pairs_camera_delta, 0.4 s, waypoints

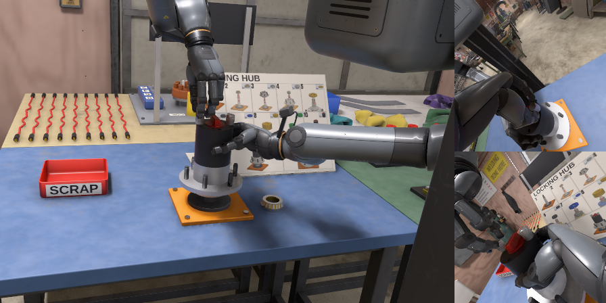R -29 -21 991, -97 22 -7, -15 -37 92, 77, tips 17 1 124, 28 94 125, 6 95 125, -17 94 121. L -61 -94 953, -8 93 37, -43 -37 82, 24, tips 17 -27 123, 25 -67 124, 6 -68 125, -13 -40 66. Base. Camera 505, 8 -93 -36

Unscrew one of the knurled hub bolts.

R: position x=+1 y=-1 z=+1 rotation rx=+0.4 ry=-0.2 rz=-0.5 grip=-15 thumb thumb_x=+3 thumb_y=+43 thumb_z=-5 index index_x=+0 index_y=-25 index_z=-1 middle middle_x=+0 middle_y=-14 middle_z=-1 ring ring_x=-2 ring_y=-7 ring_z=+1 | L: position x=+2 y=+2 z=+1 rotation rx=-4.6 ry=+47.8 rz=+19.1 grip=-1 thumb thumb_x=+0 thumb_y=+0 thumb_z=+0 index index_x=+0 index_y=+0 index_z=+0 middle middle_x=+0 middle_y=+1 middle_z=+0 ring ring_x=+0 ring_y=+0 ring_z=+0 | base forward=+0 left=+0 turn_left=+0.0
